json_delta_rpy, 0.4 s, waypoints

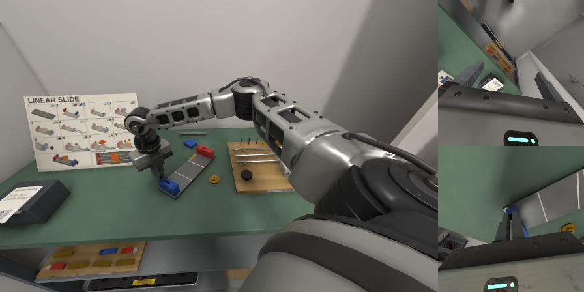R 501 -146 63, 0 0 -100, 4 -100 0, 7. L 420 262 301, 0 0 -100, 0 100 0, 110. Base. Head -43 36. Camera 104 -59 445, 59 -55 -59, -68 -73 0

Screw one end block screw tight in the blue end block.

{"right": {"position": {"x": -0.1, "y": 0.1, "z": 0.1}, "rotation": {"roll": 0.0, "pitch": 0.0, "yaw": -53.7}, "grip": 0.00}, "left": {"position": {"x": -0.1, "y": -0.3, "z": 0.1}, "rotation": {"roll": 0.0, "pitch": -0.1, "yaw": 0.0}}, "base": {"forward": -0.1, "left": -0.1, "turn_left": 0.0}}
